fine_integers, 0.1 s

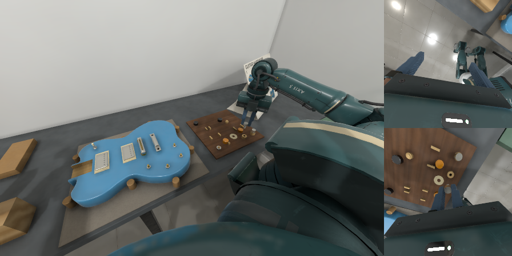R 254 -528 94, 1 0 -100, -94 -33 -1, 16. L 279 369 339, 0 0 -100, 0 -100 0, 110. Base. Head -43 39. Camera 91 -59 420, 56 -53 -63, -69 -73 0
25428,-52790,9399,-25542,18142,-88,1639,27906,36854,33915,-31412,-1,-8,11000,0,0,0,-7578,6824

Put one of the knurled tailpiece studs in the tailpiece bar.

27580,-48481,11599,-27762,14690,-51,35,27931,36888,33882,-31416,0,-5,11000,4,-3,0,-7567,6823
